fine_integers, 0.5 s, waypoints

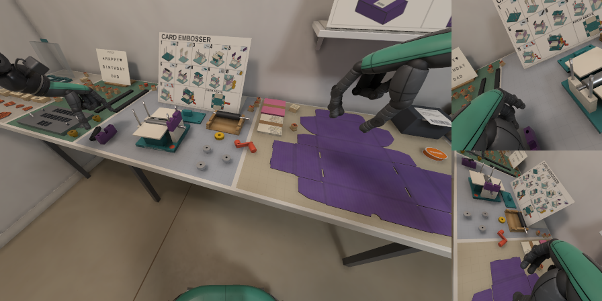R 430 -228 233, 0 0 -100, 87 49 0, 36, tips 15 21 124, 24 72 125, 6 72 125, -10 41 66, -21 39 60. L 637 429 98, -4 -21 -98, -99 17 0, 64, tips 15 7 124, 15 -100 125, 6 -43 74, -10 -40 66, -21 -39 60. Base. Head 0 32. Camera 199 0 387, 69 0 -72, 0 -100 0
42952,-22774,23267,-15930,-27069,-35,3641,1526,2095,12420,2386,7236,12510,589,7236,12526,-983,4057,6576,-2098,3913,5990,63721,42864,9828,19171,-22669,2047,6366,1464,710,12436,1486,-9977,12545,637,-4335,7411,-975,-4026,6613,-2098,-3893,5963,0,0,0,-14,5528

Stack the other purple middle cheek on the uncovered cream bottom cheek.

42940,-22784,23258,-15930,-27068,-28,3641,1542,2103,12422,2384,7242,12508,586,7244,12525,-986,4012,6505,-2066,3918,6006,63769,45594,7832,19275,-22602,2056,6383,1470,699,12440,1483,-9982,12543,639,-4342,7344,-980,-4038,6618,-2071,-3882,5960,-8,-2,-1,7,5529
